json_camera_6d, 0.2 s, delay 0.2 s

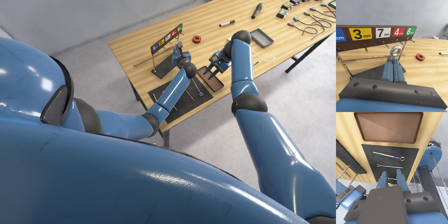R 217 -200 793, -38 43 82, 65 75 -10, 27. L 46 -345 839, -22 -69 69, 97 -22 10, 6. Camera 772, 0 -41 -91
{"right": {"position": [0.217, -0.200, 0.793], "rotation": [0.659, -0.496, 0.566, 0.650, 0.754, -0.096], "gripper": 0.027}, "left": {"position": [0.046, -0.345, 0.839], "rotation": [-0.080, -0.688, -0.721, 0.971, -0.217, 0.099], "gripper": 0.006}}

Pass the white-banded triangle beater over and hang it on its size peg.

{"right": {"position": [0.217, -0.200, 0.793], "rotation": [0.659, -0.495, 0.566, 0.649, 0.755, -0.096], "gripper": 0.027}, "left": {"position": [0.039, -0.350, 0.848], "rotation": [-0.080, -0.691, -0.718, 0.971, -0.216, 0.100], "gripper": 0.000}}
